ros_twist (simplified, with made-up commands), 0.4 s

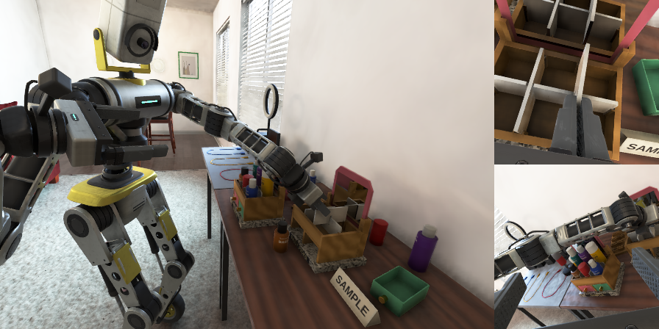R 309 -278 380, 47 88 -10, 79 -47 -39, 110. L 661 -15 147, 61 36 -71, 51 -86 0, 3. Base. Camera 596 -639 473, -24 91 -33, 96 27 5

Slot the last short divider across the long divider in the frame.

right_twist: {linear: {x: 0.000, y: 0.000, z: 0.000}, angular: {x: 0.00, y: 0.00, z: 0.00}}
right_gripper: {position: 0.110}
left_twist: {linear: {x: -0.001, y: 0.000, z: -0.003}, angular: {x: 0.00, y: -0.01, z: -0.01}}
left_gripper: {position: 0.000}
cmd_vel: {linear: {x: 0.000, y: 0.000}, angular: {z: 0.000}}
